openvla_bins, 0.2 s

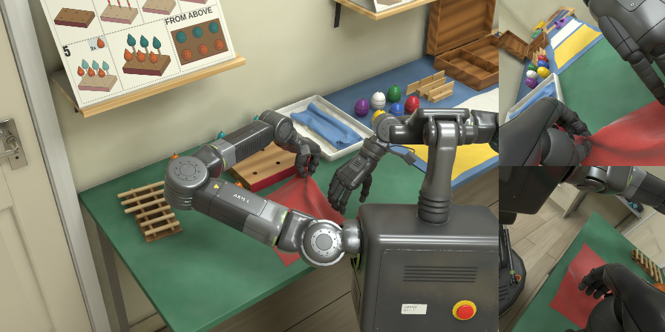R 272 100 1504, 0 78 62, -82 35 -45, 60, tips 15 9 125, 21 85 126, 4 85 125, -12 85 122, -28 87 109. L 159 20 1601, 0 78 63, -82 36 -45, 0, tips 16 -40 123, 21 -54 125, 4 -53 124, -13 -49 122, -27 -51 109. Base. Camera 1083, 0 -78 -62

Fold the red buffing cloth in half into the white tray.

128 128 128 128 128 128 160 128 128 128 128 128 128 128 128 128 128 128 128 128 128 128 129 121 118 127 128 128 0 128 128 128 128 129 128 128 128 128 128 128 128 128 128 128 128 128 128
